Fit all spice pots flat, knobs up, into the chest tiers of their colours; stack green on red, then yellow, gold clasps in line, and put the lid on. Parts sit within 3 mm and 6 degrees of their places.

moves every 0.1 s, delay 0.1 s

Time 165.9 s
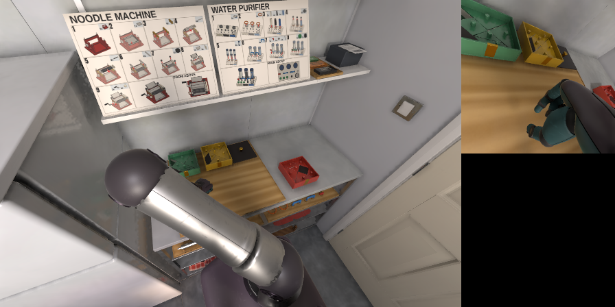C547 R467694359500600501538499592012t515528625i515566626m507543574r490540566l478539559e461563296

R524514440499515499500e487507468
R517516460500510499500e484514474
R510515477e485517481
R505511490e490512490
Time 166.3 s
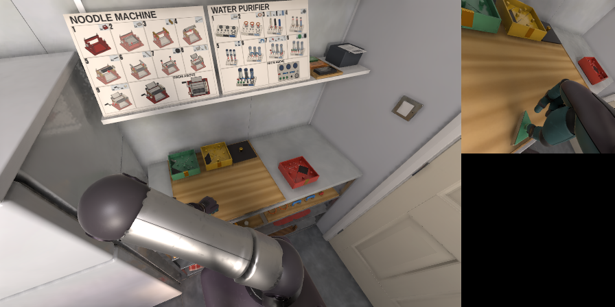C547 R474699341500600501553499585012t515528625i515566626m507543574r490540566l478539559e457565284

R503505496499501500500e496506497
Re499501500
hold
R501500500
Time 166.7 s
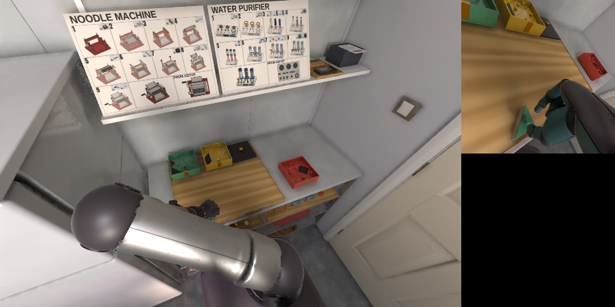C547 R475701339500600500554500584012t515528625i515566626m507543574r490540566l478539559e454568281

hold
R501505499t500506500i501494500
R500514499500501500500e488518493
R500518499t500506500i501493500e485524490
R500514499t500506500i500493500e488521491
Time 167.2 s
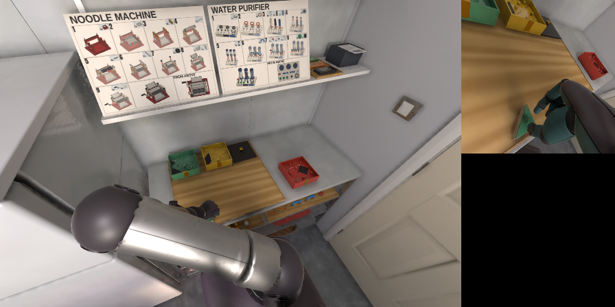C547 R475702339500600500554500584006t515532625i516562626m507543574r490540566l478539559e452570281

R501507499t500506500i500494500
Rt500503499i500496499
Rt500505498i501494497m500500498r500500498l500500498
R501501500m500500497r500500497
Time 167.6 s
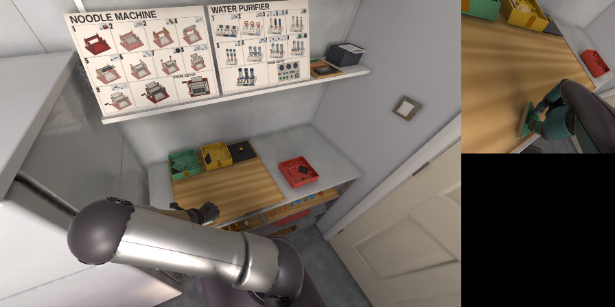C547 R475706339500600500555500584001t515535625i516558627m507543574r490540566l478539559e450575278

Rm500500497l501500497
Rm500500497r500500497
hold
Ri501495499m500500497r500501498l500501499
hold
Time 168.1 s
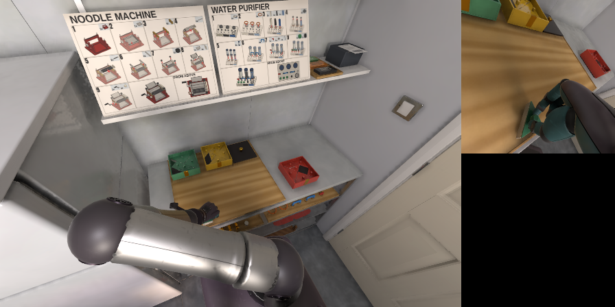C547 R475706339500600500555500584001t515535625i516558625m507543570r490540562l479539556e449575279

hold
R501497500
R501492500
R501482500e510482499
R500470501e520468501
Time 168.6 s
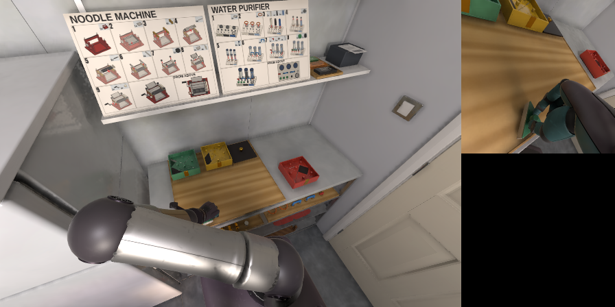C547 R475705339500600500555500584001t515535625i516558626m507543568r490541561l479540555e450574279

R495464508501498500500e526462508
R487465520500495500500e528464518
R476472536500491500500e524474527
R465480550500487500500e518486534
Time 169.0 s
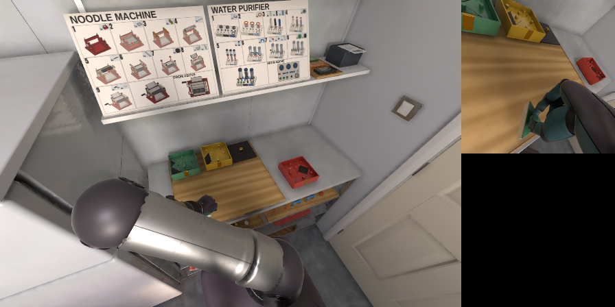C547 R472694343500600500552500586001t515535625i516558626m507543568r490541561l479540555e457563281

R459486560500484500500e513496540
R455489566500483501500e511502544
R454491567500482501500e510508546
R453494568501482501500e510512548
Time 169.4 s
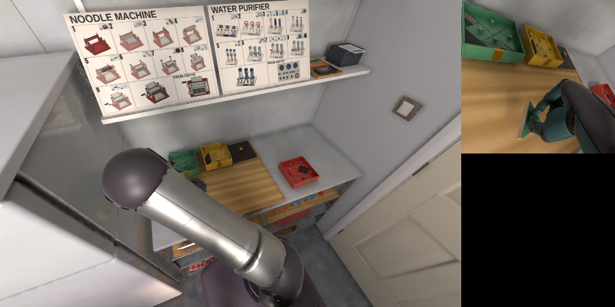C547 R458689363500600499536501593001t515535625i516558626m507543568r490541561l479540555e463560294

R453496568501482501500
R453497568501482501500
R453498568501482501500t502504498l500500499
R453498567500482501500
